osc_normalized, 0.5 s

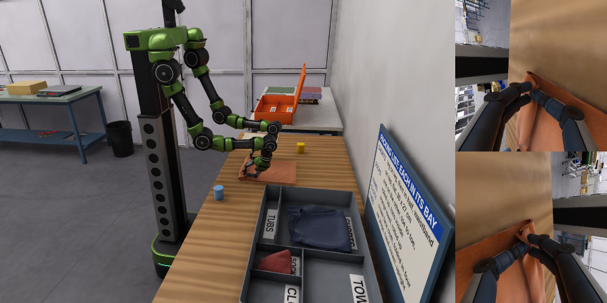R 425 -101 35, -78 9 -62, -62 6 79, 0, tips 0 -12 143, 12 2 146, -12 1 146. L 433 105 35, -78 -8 -62, 62 5 -79, 0, tips 0 8 145, 12 -7 148, -12 -6 148. Base. Camera 684 -1526 849, -22 88 -42, 97 22 -5

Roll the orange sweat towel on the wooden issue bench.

[0.027, -0.003, 0.009, -0.024, -0.303, 0.000, 0.64, 0.000, -0.227, 0.080, 0.000, 0.221, 0.063, 0.000, 0.247, 0.066, 0.025, 0.003, 0.006, 0.021, -0.295, 0.000, 0.63, 0.000, 0.273, 0.091, 0.000, -0.249, 0.067, 0.000, -0.251, 0.068, 0.000, 0.000, 0.000]
